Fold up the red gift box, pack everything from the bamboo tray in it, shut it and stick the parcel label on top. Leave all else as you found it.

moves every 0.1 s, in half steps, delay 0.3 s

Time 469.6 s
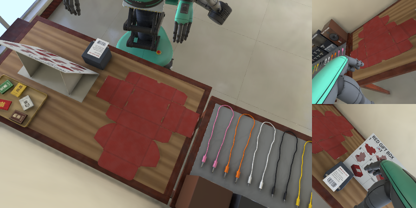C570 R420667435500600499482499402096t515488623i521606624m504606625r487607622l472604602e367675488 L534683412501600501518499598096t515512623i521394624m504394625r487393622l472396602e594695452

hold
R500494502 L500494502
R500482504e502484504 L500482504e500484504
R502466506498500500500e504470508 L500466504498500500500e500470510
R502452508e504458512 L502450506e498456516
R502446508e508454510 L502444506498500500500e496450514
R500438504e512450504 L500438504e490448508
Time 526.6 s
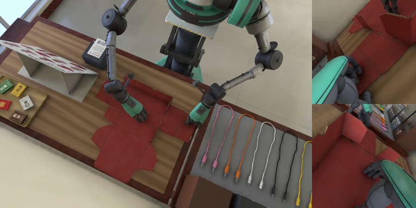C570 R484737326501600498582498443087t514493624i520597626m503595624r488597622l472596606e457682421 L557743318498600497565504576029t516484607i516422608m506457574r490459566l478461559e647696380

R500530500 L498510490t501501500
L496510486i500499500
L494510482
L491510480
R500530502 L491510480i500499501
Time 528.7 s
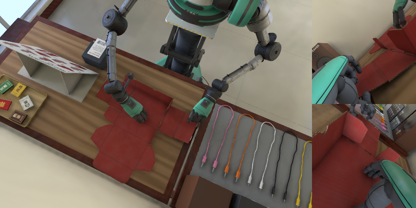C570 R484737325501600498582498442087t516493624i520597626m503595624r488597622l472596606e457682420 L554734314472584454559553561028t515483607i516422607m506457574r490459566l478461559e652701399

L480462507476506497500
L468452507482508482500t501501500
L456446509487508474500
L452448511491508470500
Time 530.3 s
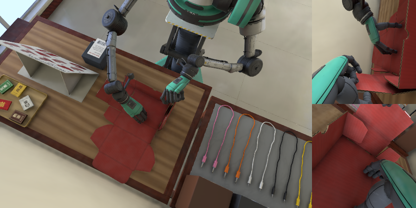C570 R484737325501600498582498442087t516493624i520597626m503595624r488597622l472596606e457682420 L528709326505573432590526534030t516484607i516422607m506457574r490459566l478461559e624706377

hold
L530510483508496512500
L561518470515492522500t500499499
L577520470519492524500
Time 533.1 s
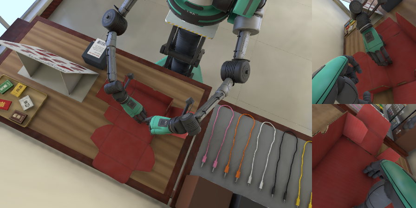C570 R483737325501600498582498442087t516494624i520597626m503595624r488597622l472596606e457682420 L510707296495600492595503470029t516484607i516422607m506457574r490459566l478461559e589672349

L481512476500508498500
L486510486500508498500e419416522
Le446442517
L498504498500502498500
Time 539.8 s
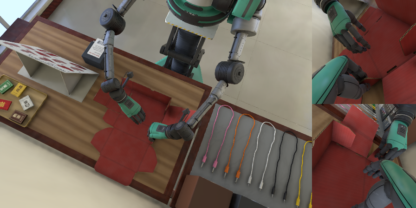C570 R482729322502600497578497437084t515497624i521597626m504597625r488597622l472596606e456679419 L510731294494599484592500460000t515460624i520448625m504447624r487448622l473450609e587678352

R478480489496512496500 L550502493
R478482499 L552500493500498500500
R478486507500502500500 L554500491
R478488511 L554502491500498500500
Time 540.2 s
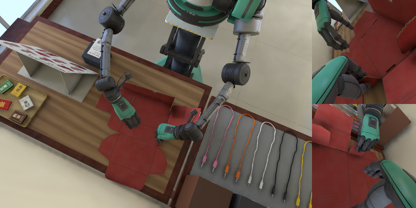C570 R477720314507599491564489424086t515496624i521598626m504597625r488597622l472596606e455676418 L520731292494598484592500461000t516460624i521447626m504447624r488449622l472450609e596681352

R480490513 L554502493
R480490511 L550502493502498500500
R488494506 L534500495t501476489i498515494
R494498502
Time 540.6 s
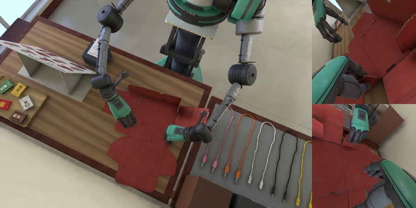C570 R473716315507599491562488423086t515496624i521598626m504597625r488597622l472596606e453675420 L530730291494598484593500463000t516459624i522447625m504447624r488449621l472451609e604683352

hold
hold
hold
hold
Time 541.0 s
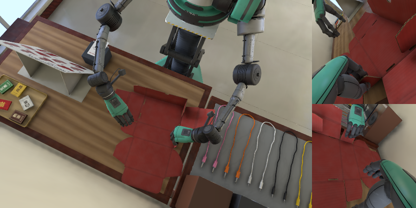C570 R470715316507599491562488423086t515496624i521598626m504597625r488597622l472596606e452675421 L537730290493599484593500463000t517460624i523447626m504447624r488449621l472451609e609684353

hold
L502500502
hold
L502500502
L502500502
hold
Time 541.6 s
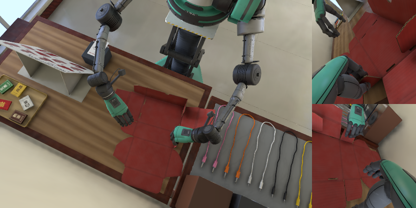C570 R470715316507599491562488423086t515496624i521598626m504597625r488597622l472596606e452675421 L537730290494599484593500463000t517460624i523447626m504447624r488449621l472451609e609684353

Lt500476489m500504499r500502499
L502500502500502500500
L504500504500508500500
L504500506500514500500
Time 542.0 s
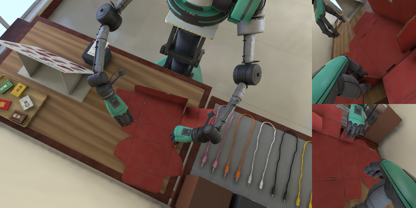C570 R470715316507599491562488423086t515496624i521598626m504597625r488597622l472596606e452675421 L537730290494599484593500463000t517460624i523447626m504447624r488449621l472451609e609684353

L504500506500518500500
L504500506500518500500
L506500508500516498500
L506500508500516498500
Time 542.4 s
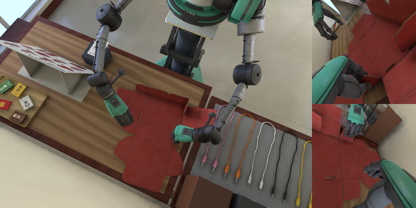C570 R470715316507599491562488423086t515496624i521598626m504597625r488597622l472596606e452675421 L538730291492599485591500458000t517460624i523447626m504448625r488450621l472451609e609684353

L506500508500516500500t499477489r500501499
L504500506500514500500
hold
L500500502500504500500
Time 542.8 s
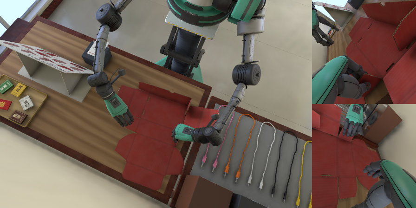C570 R470715316507599491562488423086t515496624i521598626m504597625r488597622l472596606e452675421 L539730292491599485585500448000t517459624i523446626m504448625r488450621l472451609e608682352

hold
Lt498478490i497517493
Lt498482493i497513495m500502499
Lt499493497i498505498m500501499
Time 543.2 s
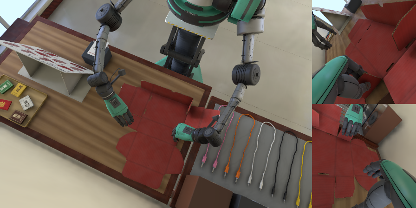C570 R470715316507599491562488423086t515496624i521598626m504597625r488597622l472596606e452675421 L539730293490599486583500444000t517459624i523446626m504448625r488451620l472451609e607682352

Lt499500500i499500500m500499500r500499500
Lt500501500i501499500m500499500r500499500l500498500
Lt500501500i501498500m500498500r500498500l500497500
Lt500502500i500498500m500497500r500497500l500496500
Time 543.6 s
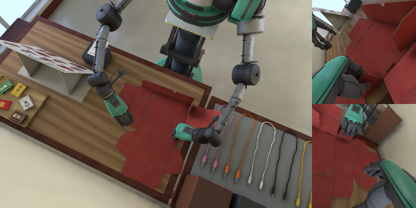C570 R470715316507599491562488423086t515496624i521598626m504597625r488597622l472596606e452675421 L539730293490599486583500444000t517460624i522446626m504448625r488450620l472451609e607682352

L500500500t499505499i500494499m500494500r500493500l500495500
Lt498512500i499489499m500489501r500491500l500487500
Lt498516500i499486499m500485500r500486501l500481500
Lt499518501i498484500m500484501r500484501l499482501
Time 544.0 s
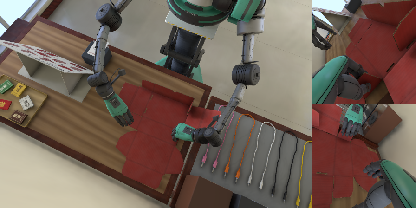C570 R470715316507599491562488423086t515496624i521598626m504597625r488597622l472596606e452675421 L539730293490599486582500443002t518462624i523443626m504446625r488448620l472448609e607682351

Lt499518500i499484500m500483500r500482501l500480500
Lt500518500i499483500m500482500r500479501l499480499
Lt500518500i500483500m500481500r500482501l500481497
Lt500516500i500484500m500483500r500482500l501485496
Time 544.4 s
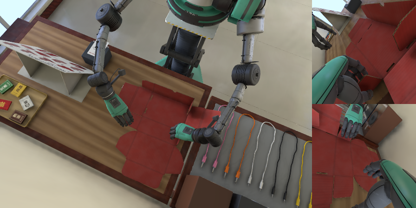C570 R470715316507599491562488423086t515496624i521598626m504597625r488597622l472596606e452675421 L539730293490599486582500443038t516480625i522426625m504428625r488431621l472428610e607682351

Lt500510500i500490500r500488499
hold
Lm500499500
Lr500499500
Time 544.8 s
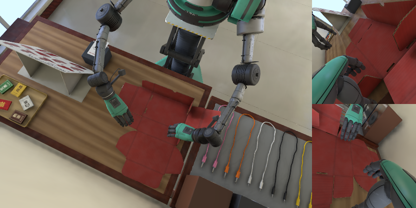C570 R470715316507599491562488423086t515496624i521598626m504597625r488597622l472596606e452675421 L539730293490599486582500443082t515502625i522405626m504405626r488407622l472405607e607682351

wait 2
L500496500
L500472500e508486494
L500446502
L498432506500496498500
R500500498500498500500 L494440514504492498500
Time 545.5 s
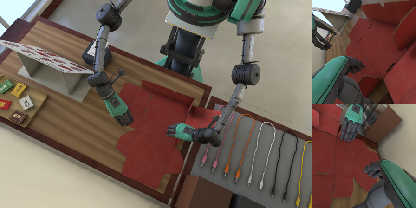C570 R470715316507599491562488423086t515496624i521598626m504597625r488597622l472596606e452675421 L539730293490599486582500443086t515504625i521403626m504403625r488402621l473403606e607682351

R500502496500496500500 L489454526506484498500
R500504492500494500500 L483468540510476498500
R502506490500494500500 L477482555514468496500
R500506490498492500500 L474490563516464494500
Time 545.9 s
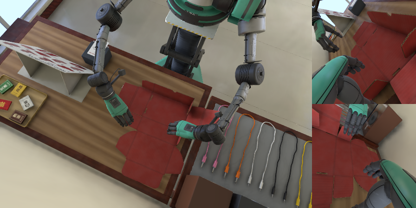C570 R470715316507599491562488423086t515496624i521598626m504597625r488597622l472596606e452675421 L539719294492599486584500446086t515504625i521403626m504403625r488402621l473403606e609679350

R500508490498492500500 L474496567516462494500
R500508490500492500500 L474496565516462494500
R500506492500494500500 L483496544510474496500
hold
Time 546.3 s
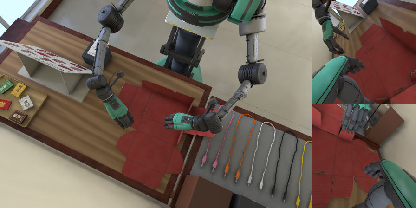C570 R470716314508599491565488425086t515496624i521598626m504597625r488597622l472596606e454674418 L535715302496600492592501460086t515504625i521403626m504403625r488402621l473403606e615682352

hold
hold
hold
Rt500498500i499502500m500489499r500494500l500501500
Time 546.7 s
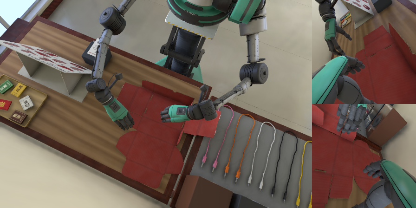C570 R470718313508599491569488429086t515496624i521598626m504597625r488597622l472596606e457674415 L531714313501600499598499481086t515504625i521403626m504403625r488402621l473403606e618685355

Rt500495499i497505499m500464486r500471494l502484504
Rt500493499i495507498m502450462r501449473l506455495
Rt500493499m502462455r502453454l507443470
Ri497503499m502483468r500474454l504461452
Rr501492475l501488460
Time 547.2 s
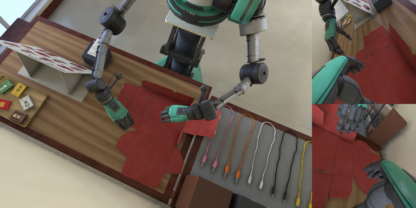C570 R470718313508599491569488429082t515494624i520600626m504582623r488587621l473593608e457674415 L531714313501600500598499481086t515504625i521403626m504403625r488402621l473403606e618685355

Rm500499494r501499489l500500482
Rr501500495l500502495
R502516502502500502500t500509501i500496501l500500498 L498516502
R506550504506502504500t500515502i500490502 L496548504502502502500
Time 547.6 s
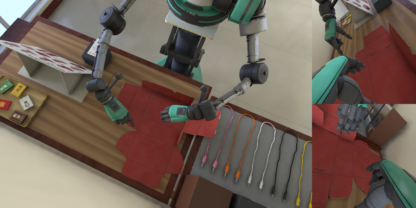C570 R470718313508599491569488429072t515488623i515606624m506544579r489540571l479537566e457674415 L531714313501600500598499481086t515504625i521403626m504403625r488402621l473403606e618685354

R510578506508502506500t500515499i500489501 L494576506
R510584504506502506500t500512493i500487496 L494582504
R508570502504502504500t500512486i500489491 L496572502
R506556502t501511485i500488485 L498562504
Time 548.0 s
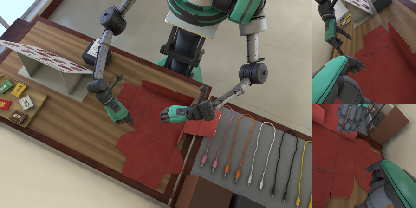C570 R470720313508599492569489428065t515492624i515603625m506544575r490540566l478539560e458675415 L531716313501600500598499480086t515504625i521403626m504403625r488402621l473403606e617686355

R504546502502500502500t500507495i500492494m500500499 L500556504
R504538500500500502500t500511497i501487497m500500497r500500498l501501498 L500552502
R504530500t500501497i500498495m501500500r500500501l501500500 L500542500
Rt501504498i501496499m501500500r500500499l501500499 L500524500
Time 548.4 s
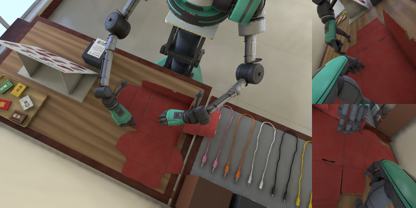C570 R472737313505600496568494427035t515513612i515583616m506544575r490540566l478539560e462679413 L530733314500600501598500480086t515504625i521403626m504403625r488402621l473403606e616691358

Rt501511497i502487497m500500498r500500498l500500498 L502522500500502498500t500499500
R498512500t502521492i503479492r500500497l501500497 Lt500498500
Rt502516493i503483493m500500497r500500497 Lm500498501
Rt500490499i499513499m500500502r500500502l500500502 Lt499497500
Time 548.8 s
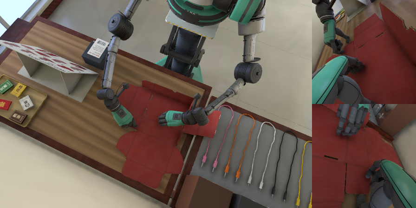C570 R473741313504600495568494427026t516519608i516577609m507544574r490540566l479539559e465680412 L529739314499600500598501480087t515505624i521403626m504404625r488402621l473403606e615693360

Rt500484502i496523503m500500502r500500502l500500502 Lt499495501
Rt500482502i496525503m500500502 Lt498494501m500496502
R502504496t501486501i498511501m500500502r500500501l500500501 L502524502
R504504494t502490500i500501501r500500501 L498530502t498495501
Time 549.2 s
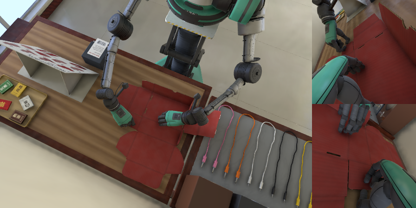C570 R472742314504600496568494427009t515528605i518561604m506544571r490540563l479539557e465681412 L529739314499600500598501479088t516507624i521403626m504405624r488402621l473403606e615693360

R508506492i500495500 Lt498495501
R512508492t503496498i501494500 Lt498494501m500496501
R516508492t503499498 Lt498492501
R518508492t502501498
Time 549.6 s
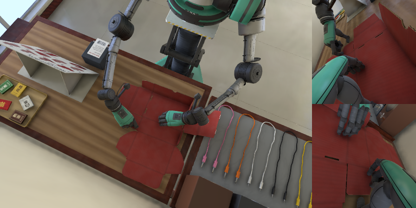C570 R474741313503600496568494427036t515513608i515585607m506544574r490540565l479539559e466680411 L529739314499600499598501479087t516505624i521403626m504403625r488402621l473403606e615693360

R514508492t502502497 L500530502t498491502m500493502
Rt502503497 Lt498490502
Rt502504497 Lt497489502
Rt502505496 Lt497488502m500491502
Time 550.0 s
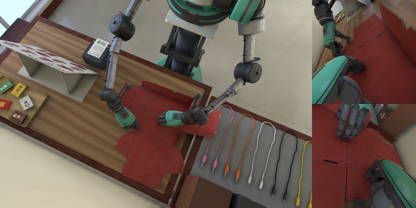C570 R476741312503600496568495427036t516510608i516578607m506544574r490540566l479539559e467680410 L529739314498600499598502479088t516507624i521403626m504405625r488402621l473403606e615693360

Rt502505496 Lt497487502
R508506492t501505496 Lm500490501
R504500494498500496500t501505496 Lt498486501m500489501
R502496494496500492500t501505496e486500510
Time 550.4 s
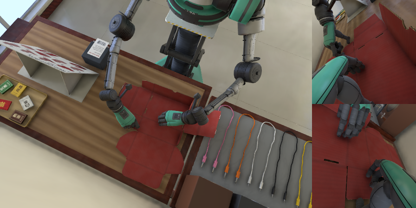C570 R476741312503600496568495427034t516511608i516578607m506544574r490540566l479539559e467680410 L529739314498600499598502480088t515507624i521403626m504406625r488402621l473403606e615693360

R502488494490500488500 Lt497486501m500488501
R506482494484500484500 Lt497486501
R508480494477502479500
R508480494475500475500t501502497 Lt497486502m500489501
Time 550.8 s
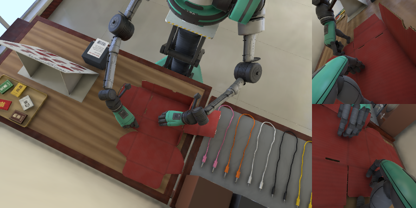C570 R475741313504600495568493427030t516516607i516578607m506544575r490540566l479539559e465680411 L529739314498600499598502480087t515506624i521403626m504405625r488402621l473403606e616693360

R508480494475500475500
R516472490479500479500t501501497 Lm500488501
R528462483488502486500t501500498 Lt497486501m500488500
R541454477494500492500
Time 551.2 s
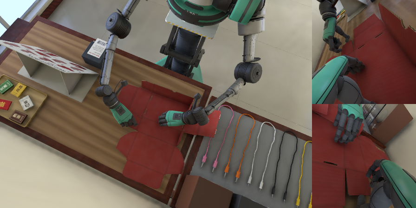C570 R475737313516597482566475429028t516517606i516578607m506544575r490540566l479539559e461684417 L529739314498600499598502480086t515504624i521403626m504404625r488402621l473403606e616693360

R553460473t501499498 Lm501487500
R559476470502502498500
R565494466502504500500t500497499
R565514466502508500500 Lt499487501
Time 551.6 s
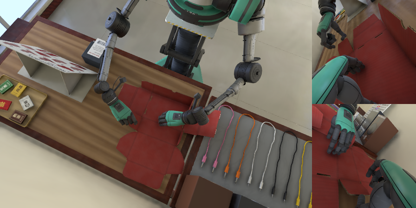C570 R477729312525593472563462432027t516518606i516578607m506544575r490540566l479539559e460686420 L529739314498600499598501480085t515504624i521403626m503403625r488402621l473403606e616693360

R563532464500516500500t499494500
R555550467500524500500t498493501e520514495 Lm502492500
R551540467498530500500t499495500e516510498 Lt499489502m501493500
R541542473500534500500t499496499 Lm500494500
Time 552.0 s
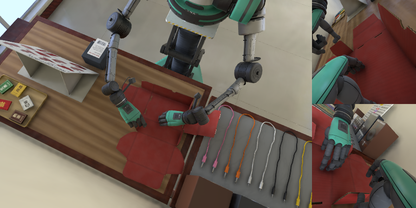C570 R490722307525593472562463431025t518521605i516578607m506544575r490540566l479539559e462685417 L530738314499600499598501480086t514502624i521403626m503400626r488402621l473403606e616693360

R533552477500536500500t499497499
R524548481498530500500 Lt499492501i500501500m500497500
R512530488 Lt500488501i499505501m500501500
Rt500499499 Lt500481501i499508501m500504501
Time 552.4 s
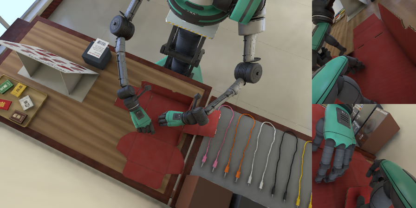C570 R499730301519593469550464421030t516515607i516578607m506544575r490540566l479539560e466687416 L529739314499600499598501480087t515503625i521403626m505400625r488402621l473403606e615693360

R500510496 Lt501478501i499509501m500504501
Lt501481501i500507501m500503501
R500506496t501496501i499502503 Lt501485502i500504501m500502501
R490472498508500502500t501490510i499508512 Lt501489501i500503500
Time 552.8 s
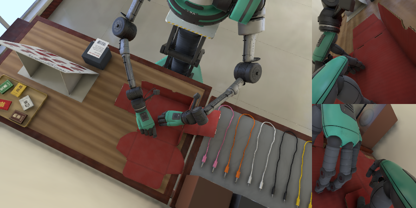C570 R502736299514593466537463415031t515515607i516578607m506544575r490540566l479539560e468689416 L529739314499600499598501479087t515505624i521404626m504402625r488402621l473403606e615693360

R480430503514500504500t501486515i499508516 Lt500492501i500501500m500500501
R466404511518502508500t501491514 Lt500493501
R463412525520502507500t500498508i500504506 Lt500495501i500499500
R461432543520504507500t500502503 Lt500496501
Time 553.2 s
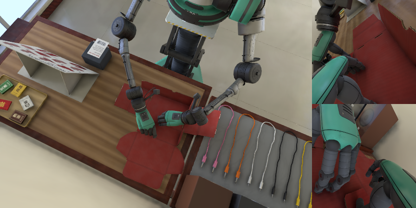C570 R501733299513594469537466414040t516509613i515584616m506544575r490540566l479539560e468688416 L529739314499600499598501479084t515503624i521406626m504403625r488402621l473403606e615693360

R462452563520504505500 Lm500499501
R466474585516502506500t499500500e439482556 Lt500497500i500498499
R474488597512498504500 Lm500498500
R487500606510494502500
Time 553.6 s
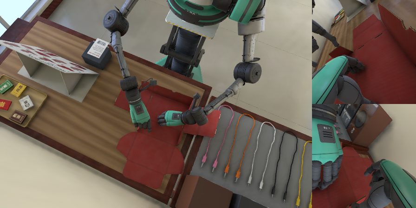C570 R495717307508598480536479409048t516504624i515590625m506544575r490540566l479539560e459680417 L528739314499600499598501479084t515504624i521406626m504403625r488402621l473403606e615693360

R497502610510492500500 Lt500497501i500499500m500499501
R505504614508488498500
R511506614508484498500
R513508614506484498500 Li500499500
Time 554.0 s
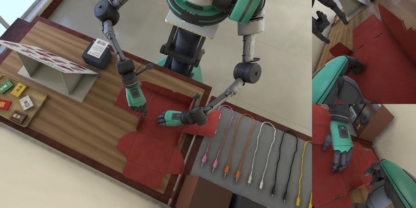C570 R490714327505599487538486409048t515503624i515590625m506544575r490540566l479539560e448678430 L528739314499600499598501479086t515505624i521405625m504404624r488402621l473403606e615693359

R513506612506484498500
R513506614506484498500 Lt500497500
R515508612508484498500e478460585
R513514606508484498500e482456582
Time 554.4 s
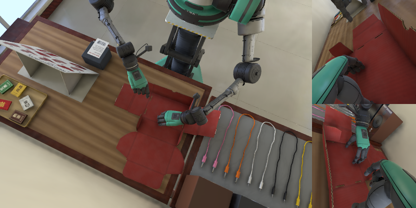C570 R492714350507599490546488412048t515503624i515590625m506544575r490540566l479539560e440677448 L528739314499600499598501479086t515505624i521404625m504404624r488402621l473403606e615693359

R510524594506486498500e490458574
R508544576504488498500
R505558556504492498500
R501546530
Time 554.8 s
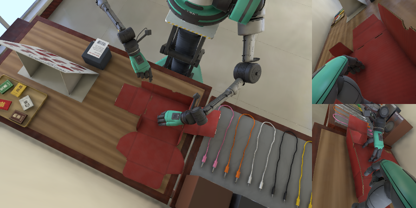C570 R495716372508600494555491417048t515503624i515590625m506544575r490540566l479539560e436670465 L528739314499600499598501479087t515505624i521404625m504404624r488402621l473403606e615693360

R500522510
hold
hold
hold
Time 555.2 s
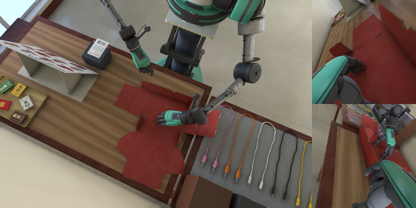C570 R496725382509600496558491419048t515503624i515590625m506544575r490540566l479539560e435666475 L528739314499600499598501479087t515505624i521404625m504404624r488402621l473403606e615693360

hold
hold
R498502492
hold
R500502492
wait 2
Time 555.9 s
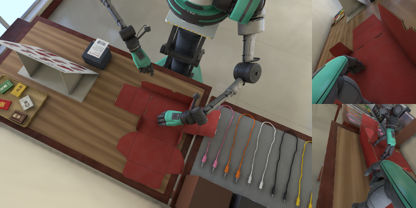C570 R496725382509600496558492419048t515503624i515590625m506544575r490540566l479539560e435666474 L528739314499600499598501479087t515505624i521404625m504404624r488402621l473403606e615693360

R498502496
R496508496
R490532490500502500500
R482552484500506498500
R475550475502516498500
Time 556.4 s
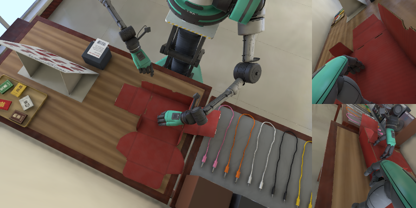C570 R496725382509600496558492419048t515503624i515590625m506544575r490540566l479539560e435666474 L528739314499600499598501479087t515505624i521404625m504404624r488402621l473403606e615693360

R473532467500526500500
R477516459500536502500
R481506456500542500500
R487500454500544500500
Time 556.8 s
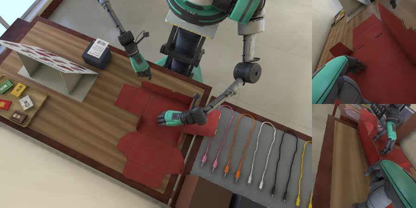C570 R493733379510599496554491416048t515503624i515590625m506544575r490540566l479539560e436669473 L528739314499600499598501479087t515505624i521404625m504404624r488402621l473403606e615693360

R491500454500542500500
R501500454500542500500
R507500456502544500500
R517498456502544500500i500501499
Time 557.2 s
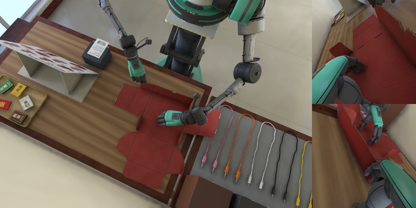C570 R489734371509599494530491405048t515503624i515590625m506544575r490540566l479539560e438674471 L528739314499600499598501479087t515505624i521404625m504404624r488402621l473403606e615693360

R521498455502544502500
R529498457502542502500i500502499
R535494459504542502500i500503500e540550435
R541492461504542500500i500503500
